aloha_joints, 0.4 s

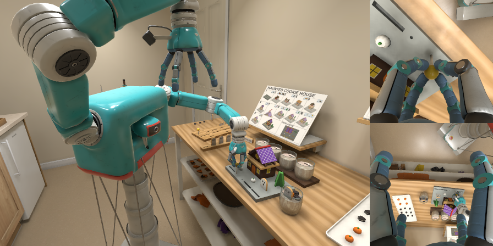R joints 131 61 -81 87 -48 111 151, 372 -194 531, 0 0 -100, 0 100 0, 126, tips 0 -73 123, 72 0 123, 0 72 123, -72 0 123. L joints 63 45 -64 95 -106 87 -83, 474 197 73, 1 -1 -100, -79 -61 0, 17, tips 0 15 123, 14 0 123, 0 -16 123, -16 0 122. Torso joints 464. Base. Camera 549 -662 598, -35 88 -33, 93 35 -5
[1.093, 0.788, -1.125, 1.656, -1.847, 1.517, -1.440, 0.14, 0.000, 0.015, 0.123, 0.014, 0.000, 0.123, 0.000, -0.016, 0.123, -0.016, 0.000, 0.122, 2.287, 1.072, -1.419, 1.521, -0.834, 1.934, 2.634, 1.00, 0.000, -0.073, 0.123, 0.072, 0.000, 0.123, 0.000, 0.072, 0.123, -0.072, 0.000, 0.123, 0.464, 0.000, 0.000, 0.000]

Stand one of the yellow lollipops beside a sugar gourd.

[1.087, 0.782, -1.131, 1.645, -1.854, 1.508, -1.446, 0.02, 0.000, 0.011, 0.121, 0.007, 0.000, 0.120, 0.000, -0.010, 0.120, -0.010, 0.000, 0.120, 2.287, 1.071, -1.419, 1.521, -0.834, 1.934, 2.634, 1.00, 0.000, -0.073, 0.123, 0.072, 0.000, 0.123, 0.000, 0.072, 0.123, -0.072, 0.000, 0.123, 0.464, 0.000, 0.000, 0.000]
